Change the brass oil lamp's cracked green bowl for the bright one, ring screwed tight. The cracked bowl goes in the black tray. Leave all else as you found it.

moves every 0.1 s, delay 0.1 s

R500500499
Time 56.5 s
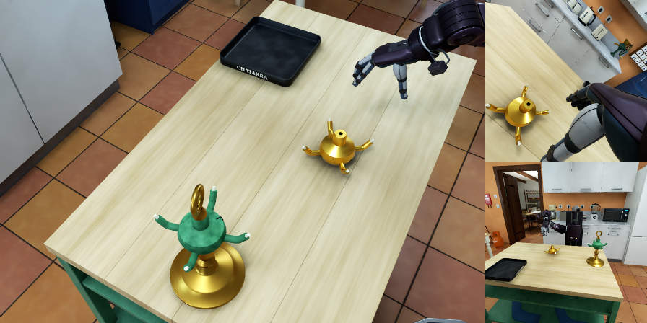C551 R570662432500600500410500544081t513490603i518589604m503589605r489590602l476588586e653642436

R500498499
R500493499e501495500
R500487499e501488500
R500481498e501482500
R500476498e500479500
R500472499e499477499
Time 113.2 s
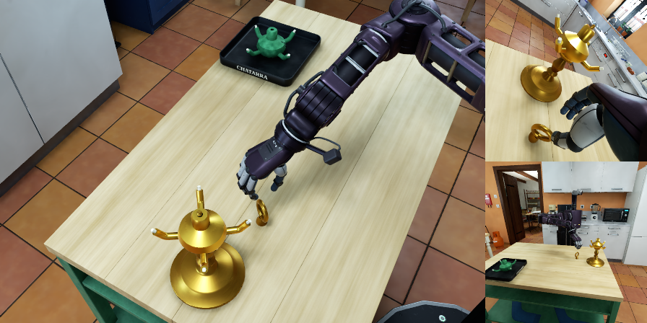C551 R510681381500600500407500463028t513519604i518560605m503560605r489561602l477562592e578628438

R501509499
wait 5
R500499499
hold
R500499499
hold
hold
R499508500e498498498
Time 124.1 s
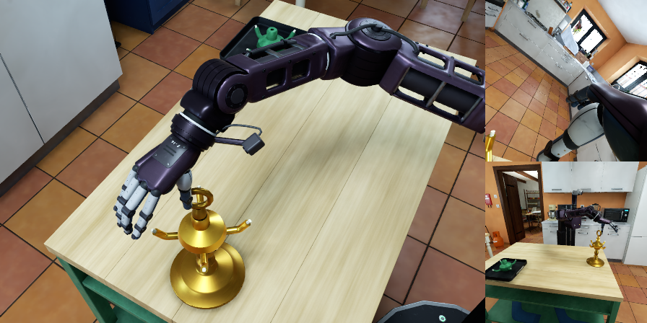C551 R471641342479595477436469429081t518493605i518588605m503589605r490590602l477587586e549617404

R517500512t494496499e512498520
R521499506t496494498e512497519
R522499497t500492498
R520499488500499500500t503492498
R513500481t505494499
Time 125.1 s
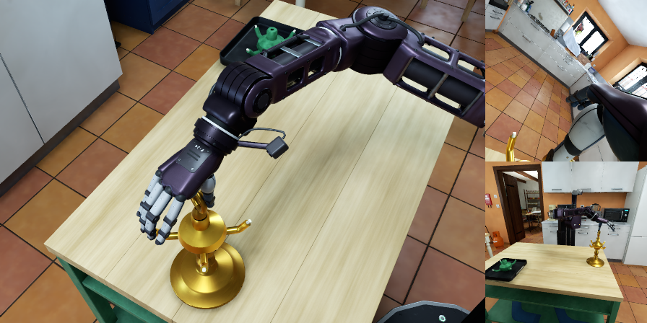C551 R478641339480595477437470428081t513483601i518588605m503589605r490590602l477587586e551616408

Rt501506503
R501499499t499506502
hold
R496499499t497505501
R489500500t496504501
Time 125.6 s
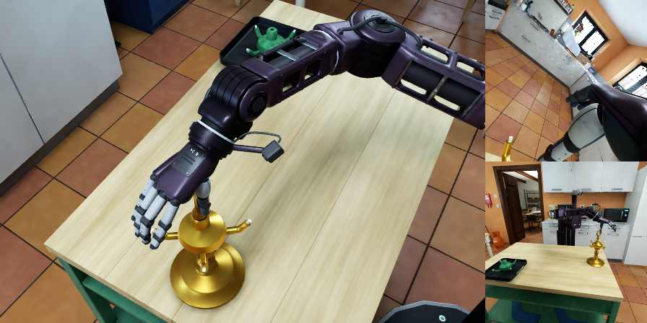C551 R477641338480595477437469428081t516489603i518588605m503589605r490590602l477587586e551616407

R484500503500499500500
R484500509t494502501
R489500515
R497500519t494500500
R505500519
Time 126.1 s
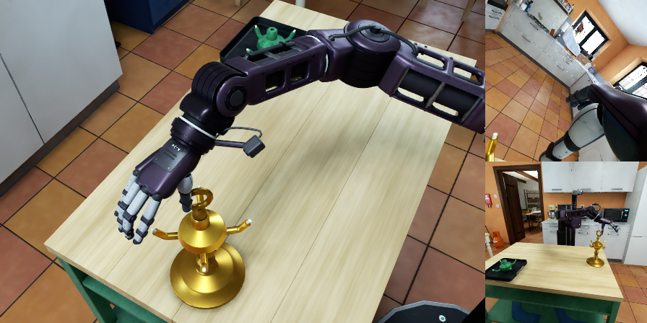C551 R471641341480595477438469428081t515492604i518588605m503589605r490590602l477587586e549618403

R512499516t495497499e510498518
R518499510t498495498
R522499503500499500500t500493498
R522499494t502493498
R518499486t504494499
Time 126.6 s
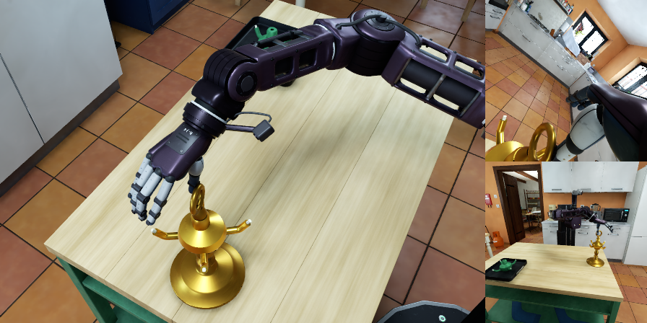C551 R476641347480595477438469428081t507493604i518588605m503589605r490590602l477587586e553617411

R511500481t506497500
R503500479t507499500
R495500480t507501501
R488500484500499500500t505504502
R483500491t503506503
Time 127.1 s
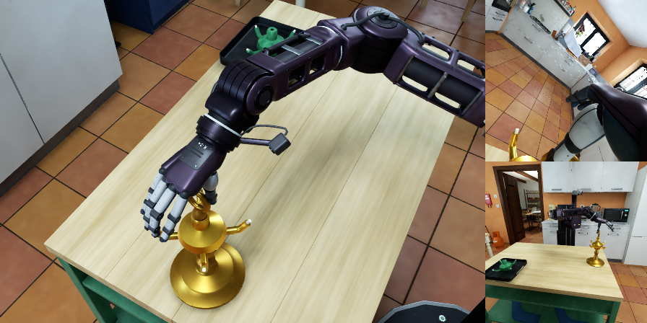C551 R480641340480595477438470427081t513484601i518588605m503589605r490590602l477587586e552616409

R481500499t501506502
R484500506t499506502
R488500513t497505502
R494500518500500501500t495504501
R501500520t494502501e506501512
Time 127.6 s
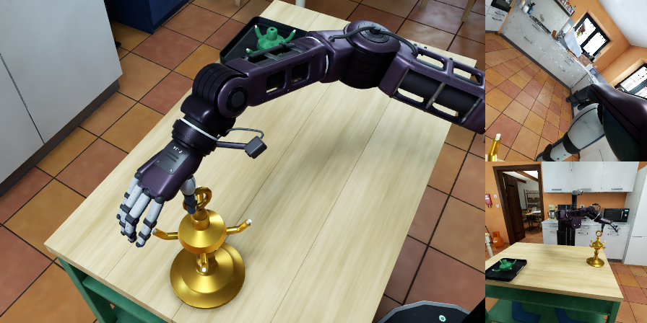C551 R472641340481595477439470427081t518490604i518588605m503589605r490590602l477587586e548618403

R509500518t493500500e510499518
R517500514500499500500t494496499e512499521
R521499506t496493498
R523499498500499500500t499492497
R519499490t502492498
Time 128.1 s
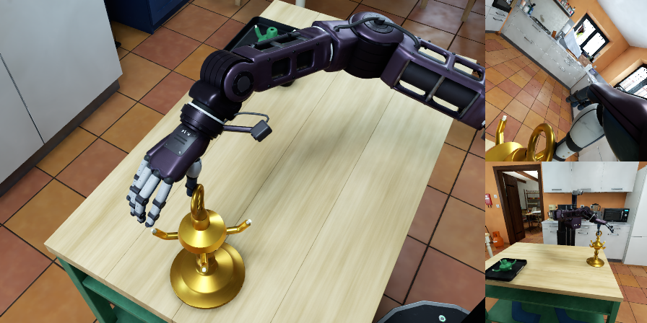C551 R475642347480595476440469427081t508495604i518588605m503589605r490590602l477587586e552618410

R514499484t505495499
R508500482t507498500
R502500484t507500501
R500499492502500498500t505502501
R501498504506500495500t504504502
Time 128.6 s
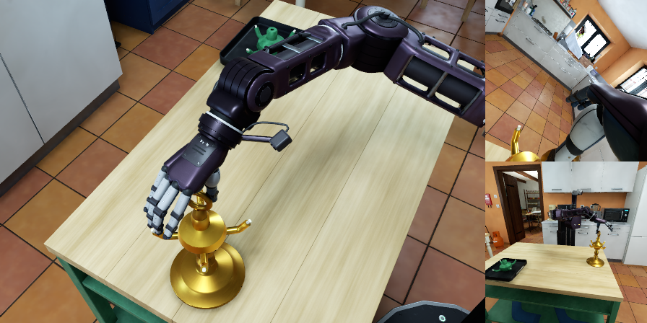C551 R481642341480595476440469426081t511485601i518588605m503589605r490590602l477587586e553617411

R504497513510500492500t503505502
R505496518513500490500t500504502
R506496519513500489500t498513502i500488501m500489500r500488500l500491504
R505496517512500490500m500488500
R504497512509500493500t498512501i500489500m500489500r500488500l500493504
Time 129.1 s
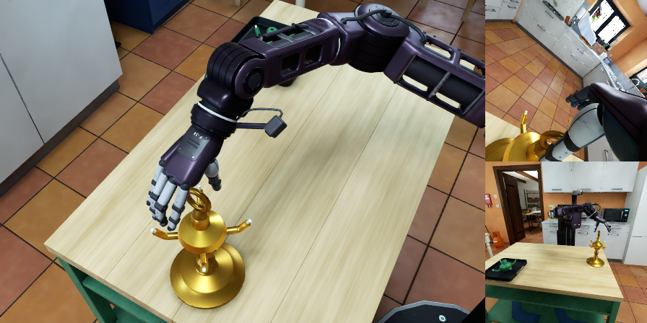C551 R482641348493599492437490423081t514491604i518585606m503587606r490587602l477585587e552613407

R503497506505500497500i500491499m500488500r500488500l500491503
Ri500490500m500488500r500488500l500483502
Rt500502499i500489500m500488500r500488500
R501500499t500502498i500495500m500495500r500495500l500495500
Rt500506499i500494500m500494500r500495500l500498500
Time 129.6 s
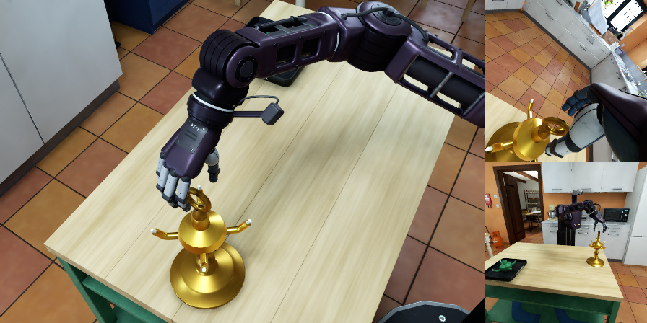C551 R483640352500600500437500422049t512504605i518566606m503566606r490566602l477564592e551611405

Rt500509500r500496500
Rt500511500
R502500499t500504499i500497499m500498499
Rt501511498i500494499m500496499
Rt500504500i500499500m500499500
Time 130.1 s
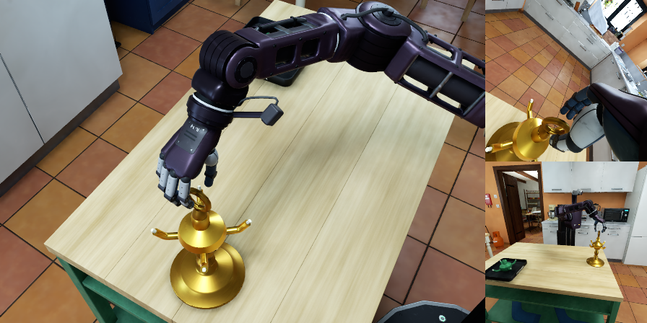C551 R483640351500600500437500422032t513515605i518560605m503560605r490561602l476562592e551611405

Rt501511498i500496499m500498499
Rt499498501i500504501m500502501
R501499499500499500500
R501499499500495500500t499495501m500502501
R501499499500492500500i500501500
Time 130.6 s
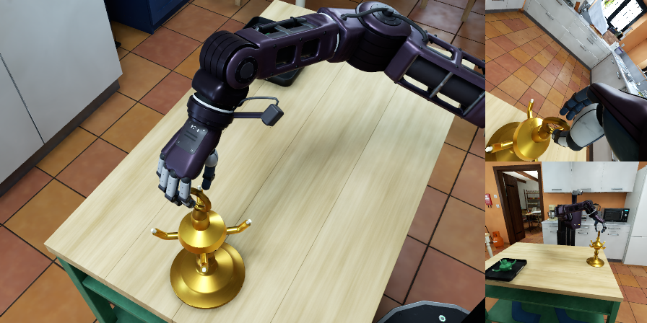C551 R483640351500600500437500422027t513520604i518559606m503560606r490560602l476562592e551611405

R500499500500490500500
R500498500500491500500
hold
R502499499500498500500
Re502496501
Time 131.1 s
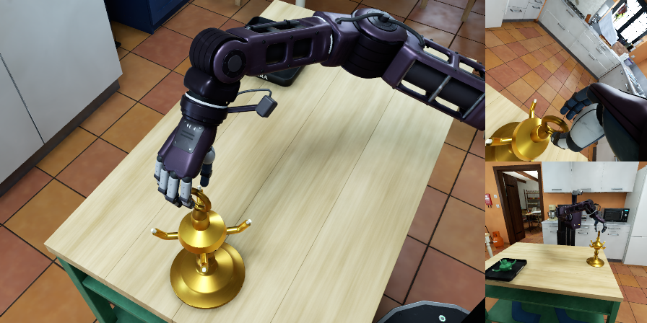C551 R483640352500600500448500415029t512518604i518560606m503560606r490560602l476562592e550612402

Rt500505500i500494500m500494500r500495500l500496500
R501499499
Rt500505500i500494500m500494500r500495500l501496500
Rt500504500i500494500m500494500r500495500l501494500
Rt500504500i500494500m500494500r500495500l500494500
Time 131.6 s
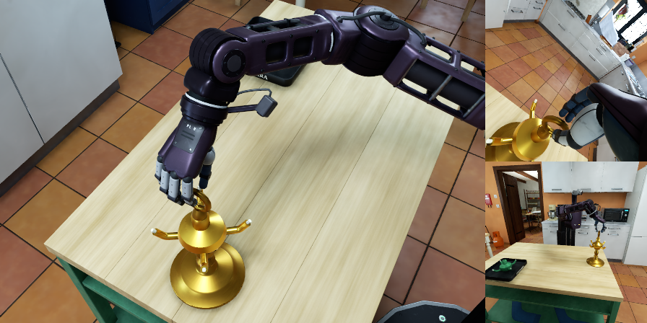C551 R483640352500600500449500414019t512523604i518554606m503554606r490556602l477558592e550611402

Rt500504500i500493499m500494499r500495500l500494500
Rt500504500i500493499m500494499r500495500l500494499
Rt500504500i500498500m500498500r500495500l500494499
Rt500501500r500494500l500493500
Rt501509497i499495498m500497498r500494500
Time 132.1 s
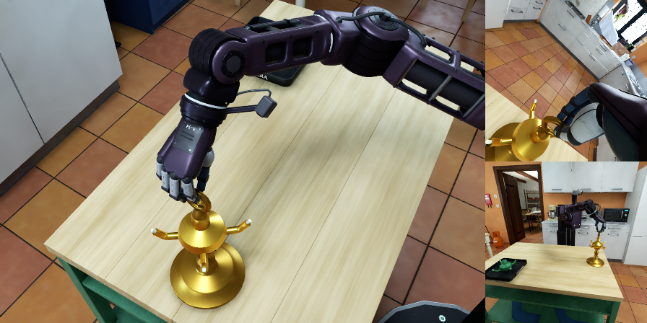C551 R483640351500600500448500414008t513528605i518548606m503548606r490548602l477549591e550611402

Rt502517493i499490496m500494497
Rt503523490i499486494m501492496
R502499499500501500500t502521491
R501499499500508500500t502521491i499486494m501491496r500498500l500499500
R501499499500516500500r500496498
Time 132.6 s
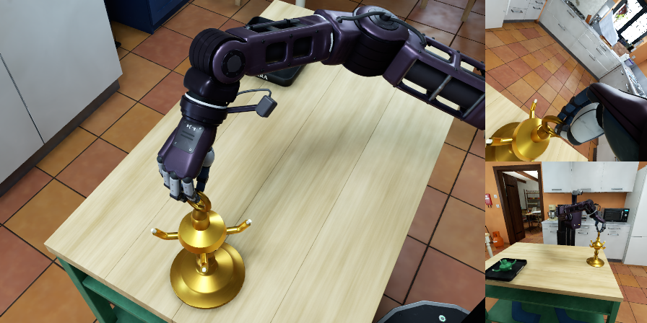C551 R483640352500600500448500415005t513530604i518547606m504548606r490542603l477544592e550611402

R502499500501520501500
R502499500501521500500
R501499500500521500500
R501499500500520500500
R501499500500520500500
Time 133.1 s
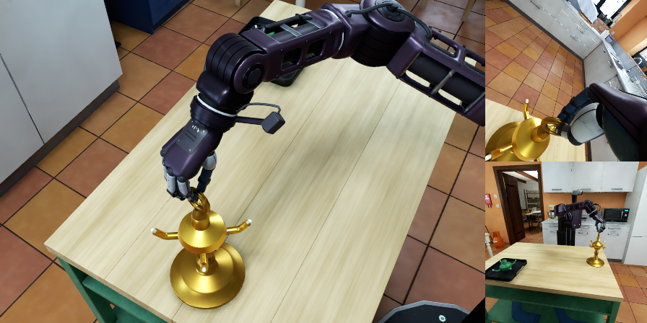C551 R483640351500600500424500434005t511530604i517546605m504548606r490539601l477543592e553608406

R501500500500520500500
R501499500500519500500
R501500500500519500500t506521491i499489495m500489494e503489497
R501500500500519500500
R501499500500518500500
